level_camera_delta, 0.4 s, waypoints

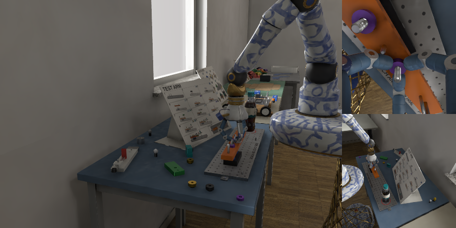R 240 368 1053, 1 100 0, -14 0 99, 16, tips 0 -17 132, 14 7 132, -13 7 132. Base. Camera 445, 0 24 97, 100 2 0

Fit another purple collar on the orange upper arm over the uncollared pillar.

R500500500500500500506t500497500i502501500m498501500 B500500500
